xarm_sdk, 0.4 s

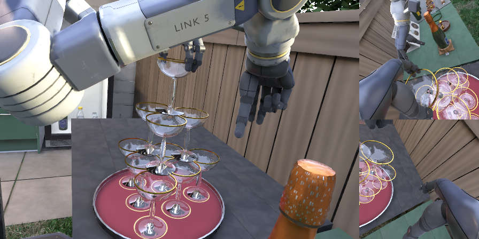R 440 -450 1015, 0 0 -100, 80 61 0, 96, tips 15 -12 123, 24 106 124, 6 106 125, -10 40 66, -22 39 59. L 367 -250 1096, 0 0 -100, -32 95 0, 83, tips 14 1 124, 24 -97 125, 6 -96 125, -10 -43 56, -22 -42 51. Base. Camera 137 -791 1141, 41 86 -30, 91 -39 13
right.set_servo_cartesian([440.3, -449.6, 1015.4, 179.9, -0.1, 127.3])
right.set_gripper_position(850)
right.move_thumb(15.3, -12.0, 122.8)
right.move_index(23.9, 105.8, 124.3)
right.move_middle(6.5, 105.8, 125.4)
right.move_ring(-9.5, 39.9, 66.2)
right.move_little(-21.7, 39.4, 59.1)
left.set_servo_cartesian([366.9, -249.8, 1095.7, -179.8, -0.1, -161.2])
left.set_gripper_position(732)
left.move_thumb(14.2, 1.1, 124.3)
left.move_index(23.9, -97.1, 125.2)
left.move_middle(6.2, -96.0, 125.4)
left.move_ring(-10.2, -42.8, 55.5)
left.move_little(-21.9, -41.5, 50.8)
base.move(0.0, 0.0, 0.0)

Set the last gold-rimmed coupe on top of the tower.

right.move_thumb(15.4, -11.8, 122.8)
right.move_index(23.8, 106.0, 124.2)
right.move_middle(6.4, 105.8, 125.4)
right.move_little(-21.3, 39.5, 58.4)
left.set_servo_cartesian([367.1, -249.4, 1102.0, -179.9, -0.1, -161.2])
left.set_gripper_position(792)
left.move_thumb(14.1, 5.1, 124.1)
left.move_index(24.1, -101.3, 125.1)
left.move_middle(6.2, -99.9, 125.4)
left.move_ring(-10.6, -42.3, 56.0)
left.move_little(-21.3, -41.7, 51.6)
base.move(-0.2, 0.0, 0.0)
